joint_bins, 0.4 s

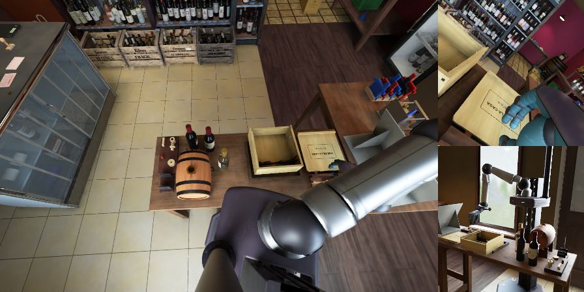R joints 47 70 -18 101 -75 -67 13, 401 -295 115, 30 4 -95, 91 30 29, 15, tips 15 32 124, 24 62 126, 7 62 125, -10 40 66, -21 39 60. Torso joints 927. Base. Camera 2 167 941, 42 11 -90, 25 -97 0

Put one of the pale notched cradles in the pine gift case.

146 160 125 77 115 116 150 42 128 128 128 128 128 128 128 128 128 128 128 128 128 128 128 128 128 128 128
